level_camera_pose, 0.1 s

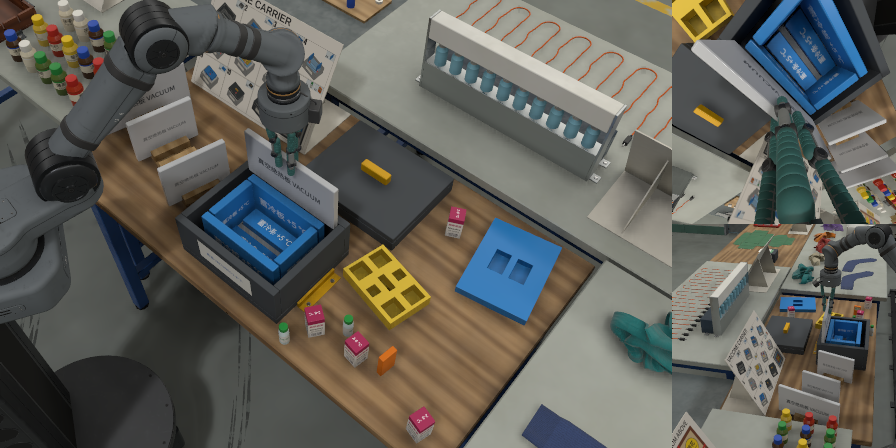R -83 1108 967, 0 100 0, -65 0 -76, 24. Base. Camera 1345, 1 81 59, 100 -2 0
R479777492500600500435500424024 B500500500

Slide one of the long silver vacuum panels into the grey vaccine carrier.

R479783492500600500435500424019
